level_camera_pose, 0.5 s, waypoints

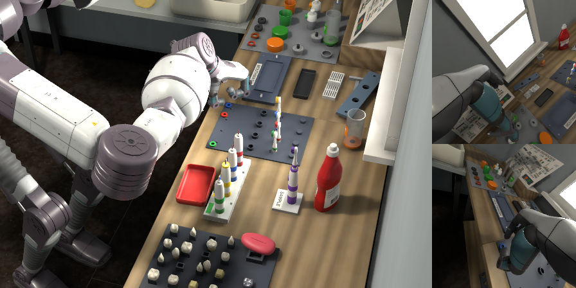R 15 1254 1505, -1 100 -1, 86 1 51, 14, tips 24 34 133, 26 83 136, 9 54 92. L 239 951 1745, 0 100 0, -83 0 55, 119, tips 21 13 152, 30 -130 154, 6 -130 154. Camera 1269, -1 68 73, 100 2 0
R504814626499600499586501551014t500500500i500500500m500500500 L560738686500600500417500555119t500500500i500500500m500500500

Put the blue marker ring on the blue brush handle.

R504818626499600499585501552014
